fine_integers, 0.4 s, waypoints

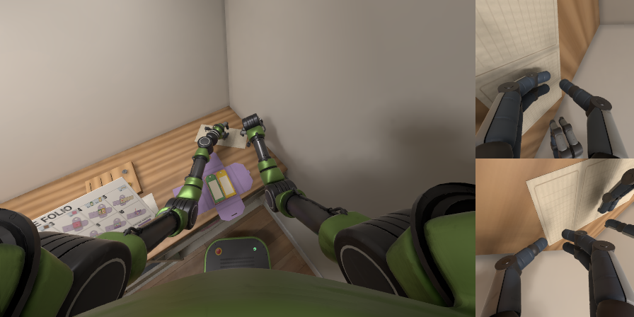R 731 -96 868, 56 28 -78, 23 85 47, 22, tips 0 -20 146, 12 19 147, -12 19 147. L 772 27 868, 64 -35 -68, 60 -32 73, 14, tips 0 16 145, 12 -15 147, -12 -15 147. Base. Camera 105 -4 1607, 53 -3 -85, -6 -100 0
73098,-9569,86820,4893,25052,5500,2236,0,-2014,14587,1152,1921,14685,-1151,1944,14717,77167,2699,86846,20442,12167,5273,1390,0,1595,14545,1152,-1505,14657,-1151,-1503,14660,0,0,0

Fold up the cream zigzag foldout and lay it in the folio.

73500,-9468,86717,4406,25226,5407,2265,0,-2038,14594,1152,1953,14680,-1151,1953,14712,77143,2684,86879,20442,12162,5275,1420,0,1643,14561,1152,-1478,14694,-1151,-1470,14696,1,-4,0
